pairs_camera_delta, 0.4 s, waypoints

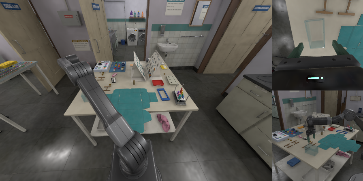R -483 -64 844, 1 76 65, 98 -13 15, 96. Base. Head -4 40. Camera 674, 0 -76 -65

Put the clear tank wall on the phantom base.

position x=-7 y=+59 z=+50 rotation rx=-0.2 ry=-0.8 rz=+0.0 | base forward=+0 left=+0 turn_left=+0.0 | head pan=+0.1 tilt=+0.0
